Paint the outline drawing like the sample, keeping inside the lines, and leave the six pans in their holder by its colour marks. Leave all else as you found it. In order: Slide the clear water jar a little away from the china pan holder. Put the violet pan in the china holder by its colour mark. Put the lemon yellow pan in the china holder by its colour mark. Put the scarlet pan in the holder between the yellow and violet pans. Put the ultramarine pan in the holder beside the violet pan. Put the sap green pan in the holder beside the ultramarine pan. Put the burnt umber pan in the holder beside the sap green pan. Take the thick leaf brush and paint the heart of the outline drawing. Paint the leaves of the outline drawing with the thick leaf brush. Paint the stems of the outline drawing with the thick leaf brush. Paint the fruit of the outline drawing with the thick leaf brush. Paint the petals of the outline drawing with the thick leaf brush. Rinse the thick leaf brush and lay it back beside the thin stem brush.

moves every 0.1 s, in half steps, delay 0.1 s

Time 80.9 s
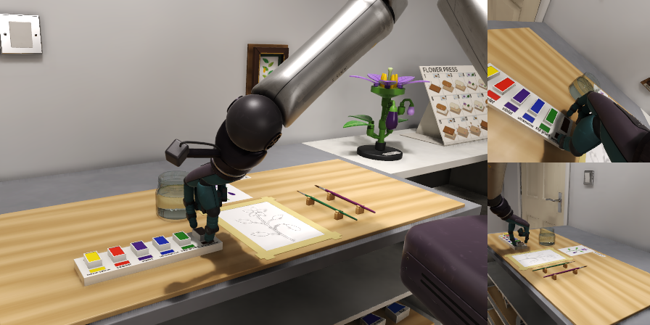C517 R486583418498600504445496584024t515519624i515575625m507543571r490540562l478540555e567476423

R508462502r500500502l500500502
R525456515
R541464528m500500501r500500501
R549476534r500500501l500500502
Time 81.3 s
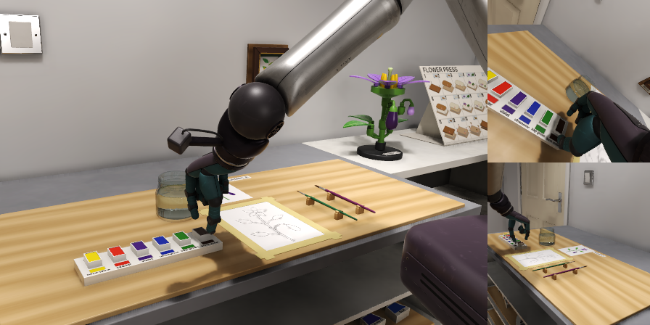C517 R487578419498600504445496584025t515519624i515575625m507544573r490540565l478540558e571473421

R545488530
R529494519
hold
hold
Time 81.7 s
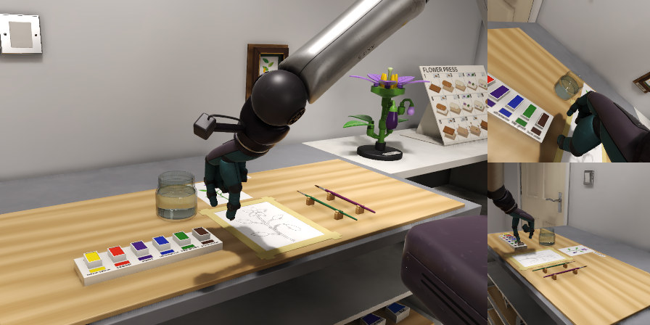C517 R495575425498600504445496584025t515519624i515575625m507544574r490540566l478540559e580468420

hold
Ri500501500
Rt500496501i500505501
Rt500487502i499515502
Rt500477501i500523500
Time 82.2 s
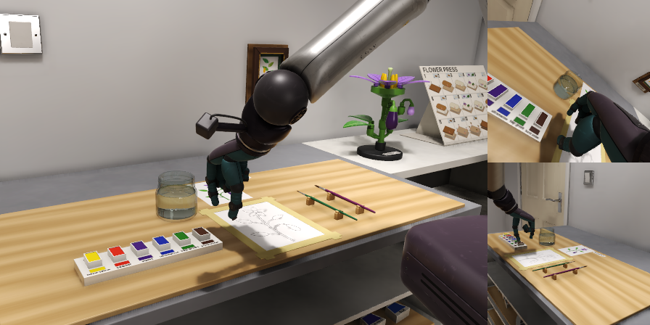C517 R495575425498600504445496584029t515517625i515578626m507544574r490540566l478540559e580468420

Rt500474498i500524497
Ri501516497
hold
Rt500496499
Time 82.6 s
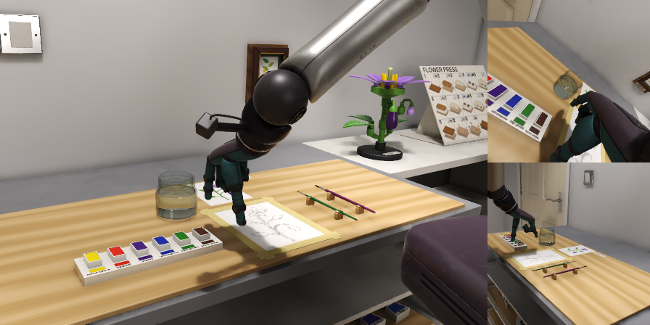C517 R495575425498600504445496584070t515489623i515605624m507544574r490540566l478540559e580468420

hold
R504498500500502500500t500505501i499495501
R516496509502510502500t500513501i499489501e508500504
R531494519502520506500t500513501i500488501
R547494530502530508500t500511501i500487495
